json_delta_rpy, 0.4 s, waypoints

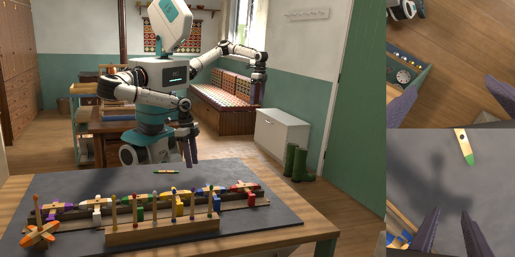R 462 -267 96, 20 2 -98, -11 99 0, 40. L 440 419 259, 0 0 -100, 0 100 0, 128. Base. Camera 1126 -1214 630, -55 78 -31, 81 58 3

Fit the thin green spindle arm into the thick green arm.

{"right": {"position": {"x": -129.0, "y": -22.1, "z": -13.8}, "rotation": {"roll": -0.7, "pitch": 6.8, "yaw": 28.5}}, "left": {"position": {"x": 0.0, "y": 0.2, "z": -0.5}}}
